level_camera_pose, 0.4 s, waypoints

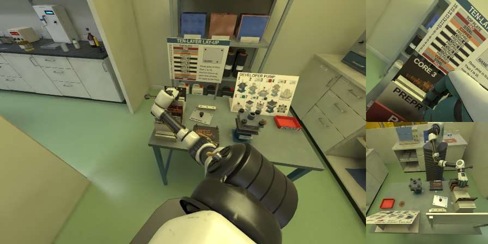R -78 517 696, 6 92 39, 14 -39 91, 0, tips 14 43 123, 18 54 125, 5 54 125, -13 55 122, -27 52 110. Base. Head -52 46. Camera 706, 0 72 69, 100 0 0
R480629424506592539514461591000t500500500i500500500m500500500r500500500l500500500 B500500500 E500500

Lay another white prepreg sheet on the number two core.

R480619423504595530509470595000t506533481i502481491m500490495r502492497l500501500
